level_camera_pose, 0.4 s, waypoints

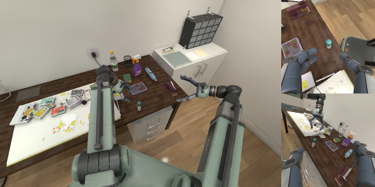R 240 511 455, -86 32 40, 26 -41 88, 126, tips 0 -75 146, 12 74 147, -12 74 147. L -78 620 485, 53 85 -2, -10 4 -99, 58, tips 0 38 146, 12 -37 147, -12 -37 147. Camera 791, 0 78 63, 100 0 0
R560628364414532540526459588126t500500500i500500500m500500500 L481655371553585498490504401058t500500500i500500500m500500500

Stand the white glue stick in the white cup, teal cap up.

L490659371543590491480500402060i500499500m500499500
